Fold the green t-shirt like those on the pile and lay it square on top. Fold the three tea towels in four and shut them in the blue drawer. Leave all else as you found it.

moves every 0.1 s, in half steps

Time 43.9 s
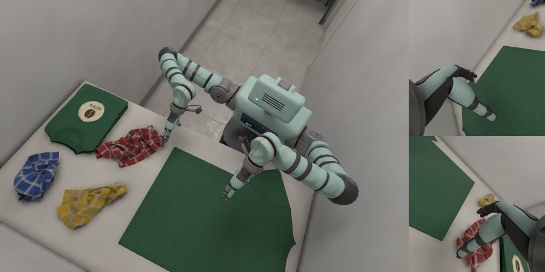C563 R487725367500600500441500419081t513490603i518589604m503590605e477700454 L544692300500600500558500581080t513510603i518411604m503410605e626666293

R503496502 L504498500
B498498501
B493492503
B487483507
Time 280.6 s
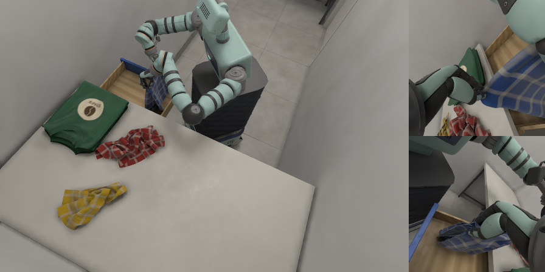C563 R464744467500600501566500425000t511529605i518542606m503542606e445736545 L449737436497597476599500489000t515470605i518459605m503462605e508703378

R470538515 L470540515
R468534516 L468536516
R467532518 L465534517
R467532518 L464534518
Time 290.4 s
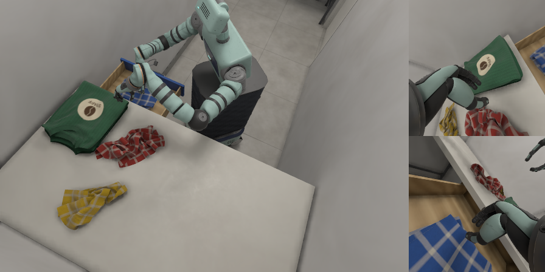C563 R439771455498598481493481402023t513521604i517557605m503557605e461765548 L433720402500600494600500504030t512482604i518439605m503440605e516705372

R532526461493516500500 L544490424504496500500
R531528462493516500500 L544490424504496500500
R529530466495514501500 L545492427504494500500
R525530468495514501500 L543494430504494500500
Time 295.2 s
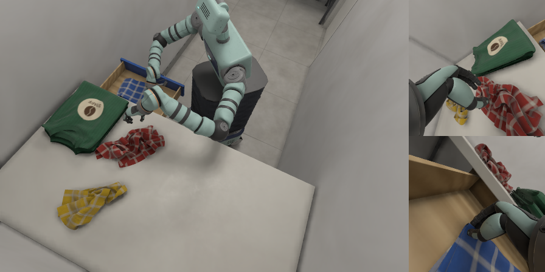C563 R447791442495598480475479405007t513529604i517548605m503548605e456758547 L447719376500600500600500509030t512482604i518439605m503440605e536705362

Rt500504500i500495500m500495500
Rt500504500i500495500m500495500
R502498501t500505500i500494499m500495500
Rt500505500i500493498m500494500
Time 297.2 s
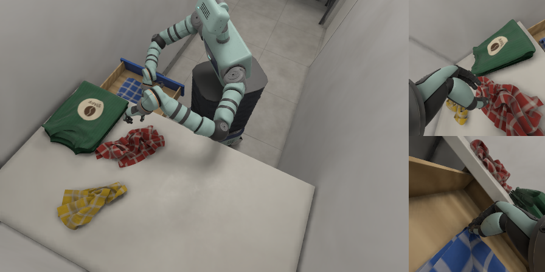C563 R442790437495598480475480405000t513533605i518540605m503538605e454756541 L447719376500600500600500509030t512482604i518439605m503440605e536705362

R497496498
hold
hold
R502502501
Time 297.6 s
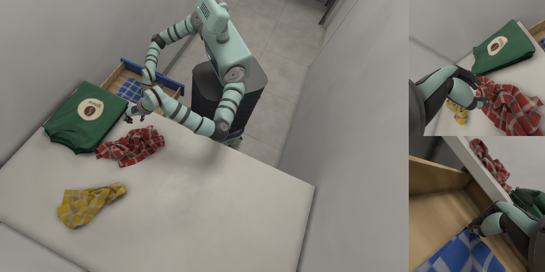C563 R441790436495598480475479405000t513533605i518540605m503538605e454755541 L447719376500600500600500509030t512482604i518439605m503440605e536705362

R502504501t504534481i496480488m501491493
R503502502t501514493i499496497m500504498
R504500500t500494499i500512500m500516501
Rt499487500i499516501m500517500
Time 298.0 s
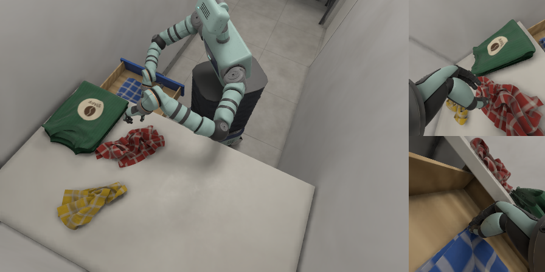C563 R442791436495598480475479405000t513534604i519545605m503544605e455756540 L447719376500600500600500509030t512482604i518439605m503440605e536705362

R501496503t500485500i499515499m500516500
R502488504t500490500i499508500m500507500
R502480504t500497500i500502500m500502500
R500470507
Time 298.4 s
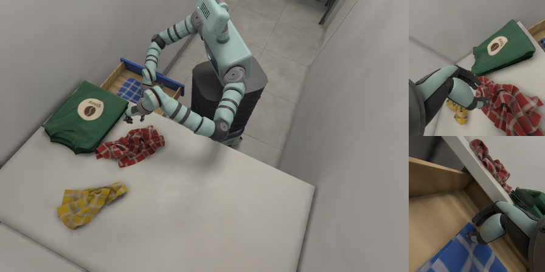C563 R442789436495598480475479405024t513521604i518558605m503558605e454755541 L447719376500600500600500509030t512482604i518439605m503440605e536705362

R498462511i500499500
R496450519i500499500
R492438530
R482430547
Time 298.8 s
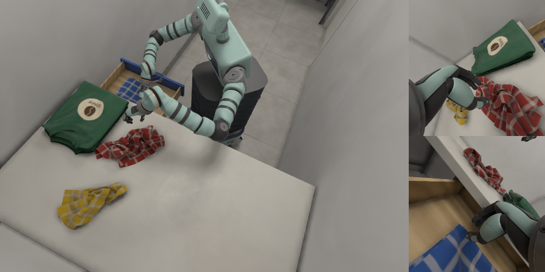C563 R440779440495598480475479405023t513522605i518557605m503557605e451750544 L447719376500600500600500509030t512482604i518439605m503440605e536705362

R473428563
R471430571
R473440570
R484466544
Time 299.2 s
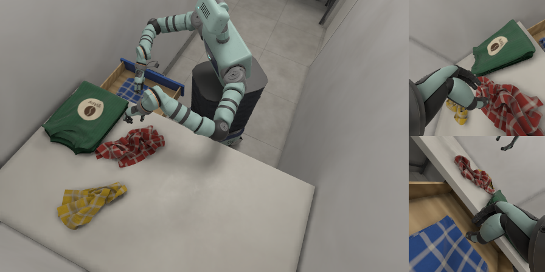C563 R434765454494598480475479405022t513522605i518557605m503557605e448740558 L447719376500600500600500509030t512482604i518439605m503440605e536705362

R495488516
hold
hold
R500476512500506500500t500497500i500503500m500503500
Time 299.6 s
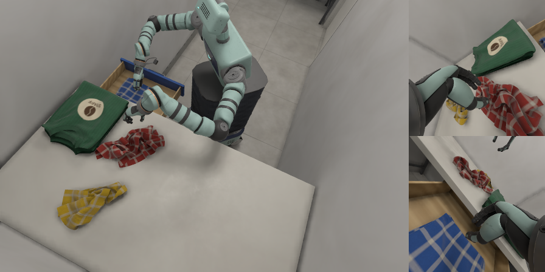C563 R434764456495598480475479405022t513522605i518557605m503557605e448739559 L447719376500600500600500509030t512482604i518439605m503440605e536705362

R499454525500514500500
R498436536500522500500
R496424544500526500500
R493422549500526500500
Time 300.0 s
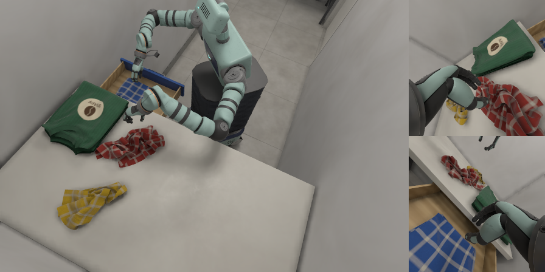C563 R433751463492598481461479410028t512519605i518560605m503560605e447730565 L447718376500600500600500509030t512482604i518439605m503440605e536705362

R491422552500526500500
R490424554500526500500
R488426557500526500500
R487430559500526500500
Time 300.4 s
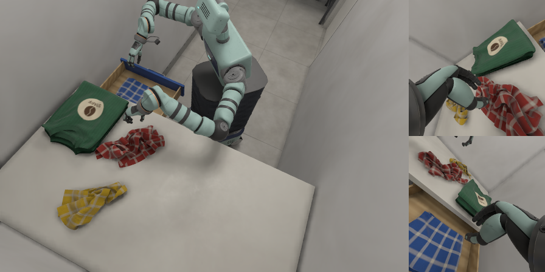C563 R430735475488598483444479420028t512519605i518560605m503560605e448717573 L447719376500600500600500509030t512482604i518439605m503440605e536705362

R486432561500526500500
R483434562501524498500
R481438561501524498500
R485454549502518501500
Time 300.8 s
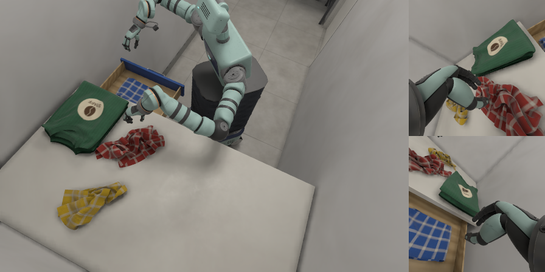C563 R426721489486598485430479432028t512519605i518560605m503560605e454705582 L447718376500600500600500509030t512482604i518439605m503440605e536705362

R492470534502512501500
R497484517
R500494504500502500500
hold
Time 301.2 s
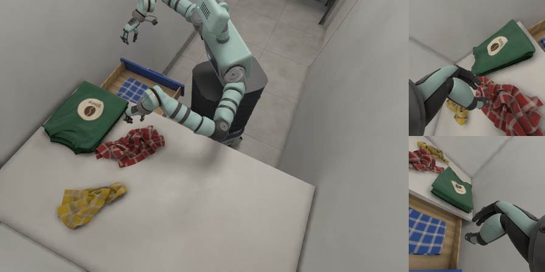C563 R424717493485598486426479436028t512519605i518560605m503560605e456702585 L447719376500600500600500509030t512482604i518439605m503440605e536705362

hold
hold
hold
R503496499
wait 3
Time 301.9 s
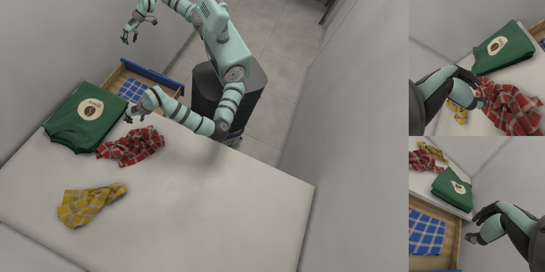C563 R424717493484598486426479436028t512519605i518560605m503560605e456702585 L447719376500600500600500509030t512482604i518439605m503440605e536705362

B500500503
B501502512
B503504524
B504505536
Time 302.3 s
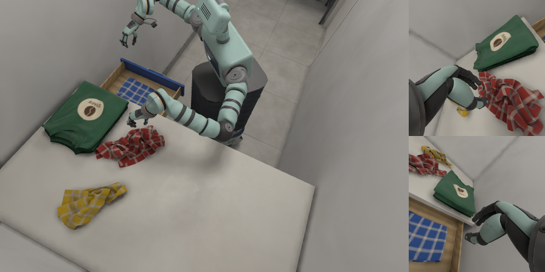C563 R424717485485598485429479432028t512519605i518560605m503560605e452702580 L453718370500600499599500514030t512482604i518439605m503440605e540705360

B504506548
B505508557
B506509564
B507510570
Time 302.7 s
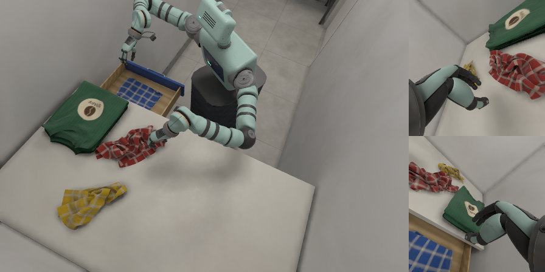C563 R429717455488598483443479421028t512519605i518560605m503560605e439702555 L478718347500600500595500532030t512482604i518439605m503440605e563705354

R504496500 B507511574
B507511575
B507510574
B507510571
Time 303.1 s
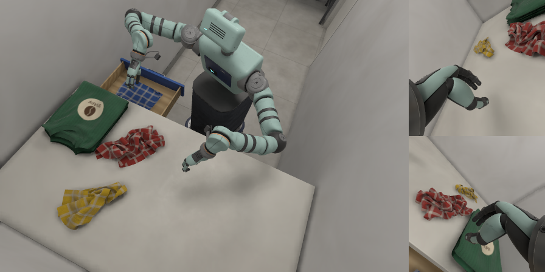C563 R441717419492598481463479410028t512519605i518560605m503560605e429702520 L514719325500600500585500553030t512482604i518439605m503440605e595705351

B506509565
R501498503 B505508556
B504507547
B504505537
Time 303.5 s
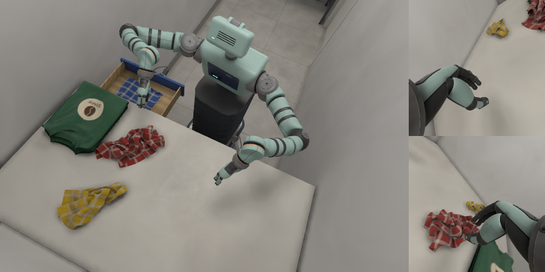C563 R456717396495598480478479405028t512519605i518560605m503560605e426702491 L542719315500600500575500566030t512482604i518439605m503440605e620705355

B503503525
B501502512
B504500505
B515498506
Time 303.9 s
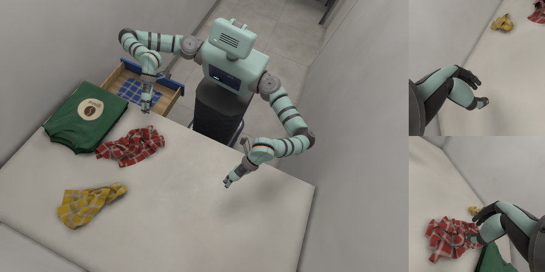C563 R459717391496598479482479404028t512519605i518560605m503560605e426702482 L549718313500600499572500569030t512482604i518439605m503440605e627705356

B528496512
B538494518
B546493522
B552493524
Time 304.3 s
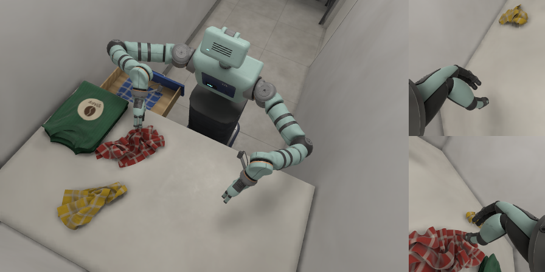C563 R452718369498598480487480403028t512519605i518560605m503560605e416703462 L546719297500600500568500573030t512482604i518439605m503440605e623706346

B553494524
B549494523
B543494520
B534495516
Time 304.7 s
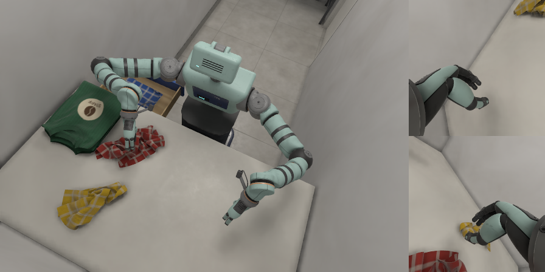C563 R448718345499598480494480402028t512519605i518560605m503560605e405702435 L546719279500600500563500577030t512482604i518439605m503440605e620705334

B523497511
B510499505
hold
hold
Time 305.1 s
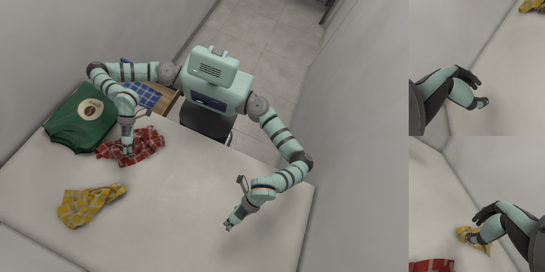C563 R447717341499598479495479402028t512519605i518560605m503560605e402702427 L547718276500600500562500578030t512482604i518439605m503440605e619705330

hold
hold
hold
hold
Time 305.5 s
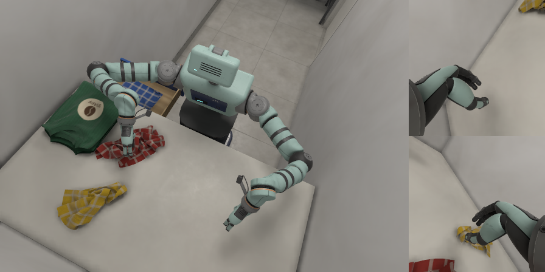C563 R447718340499598480495480402028t512519605i518560605m503560605e402702427 L547719276500600500562500578030t512482604i518439605m503440605e619705330

hold
hold
hold
R480498495
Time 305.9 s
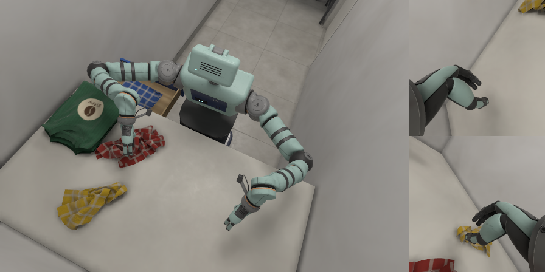C563 R447717341499598479495479402028t512519605i518560605m503560605e402702427 L547718276500600500562500578030t512482604i518439605m503440605e619705330

R454500487502502501500
R437500482
R425502478503502499500
R419504476503504499500
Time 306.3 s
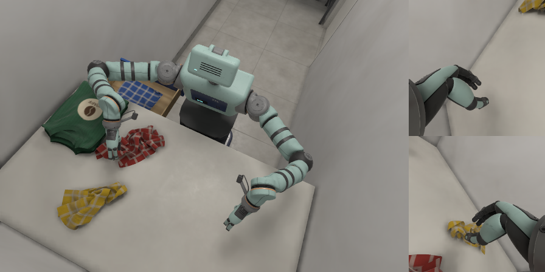C563 R432718336499598482493482402028t512519605i518560605m503560605e402704429 L547718276500600500562500578030t512482604i518439605m503440605e619705330

R419508476
R422512476502504501500
R424512472502504501500
R424516472502504501500
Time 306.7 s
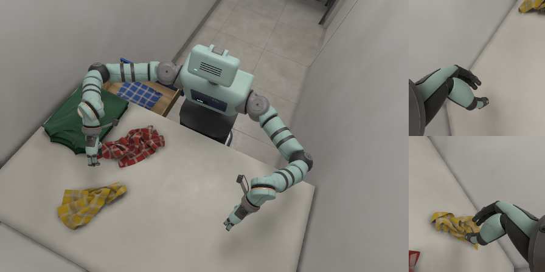C563 R414721330499599483491483402028t512519605i518560605m503560605e402707429 L547718276500600500562500578030t512482604i518439605m503440605e619705330

R424518472502504501500
R426520469502504501500
R428524468502504501500
R431528467502504501500
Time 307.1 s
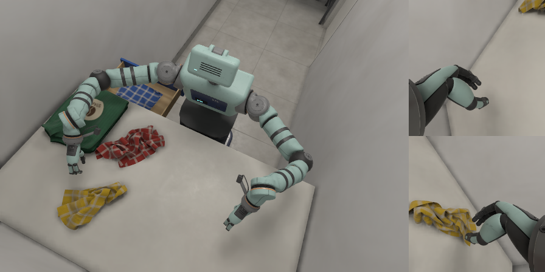C563 R397727323499599485488485402028t512519605i518560605m503560605e403711423 L547718276500600500562500578030t512482604i518439605m503440605e619705330

R433530464503504502500
R438538464503504502500
R446548466503504502500
R452556468502504501500
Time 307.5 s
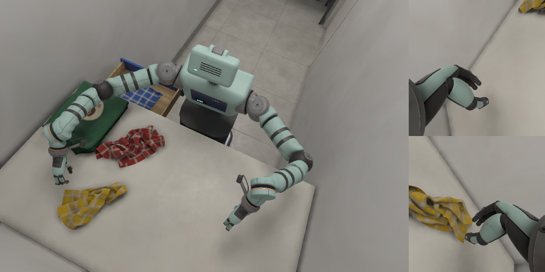C563 R383737315499599488486488402028t512519605i518560605m503560605e406715412 L547719276500600500562500578030t512482604i518439605m503440605e619705330

R457560471502504501500
R463564472503504502500
R469564473
R479550481502502501500
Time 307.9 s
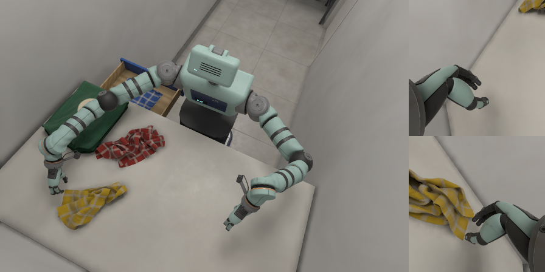C563 R375752309499600491484491402028t513519605i518560605m503560605e412719401 L547719276500600500562500578030t512482604i518439605m503440605e619705330

R489532487
R496514495
R502500501
hold
